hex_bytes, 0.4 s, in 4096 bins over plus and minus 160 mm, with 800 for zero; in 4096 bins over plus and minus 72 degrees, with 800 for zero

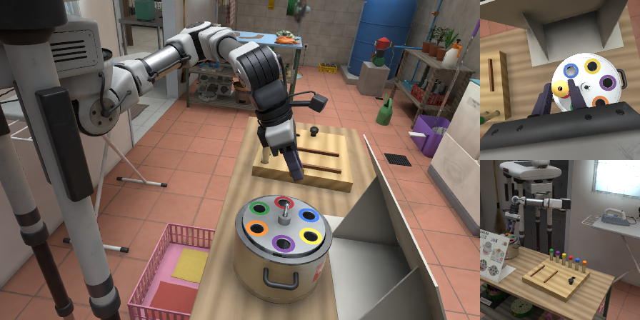R 142 338 529, 46 89 -5, -12 1 -99, 31. Base. Camera 570, 4 52 85, 100 -7 0

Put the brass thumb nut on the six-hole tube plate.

71AA7F8727967FF8C4D13800800800
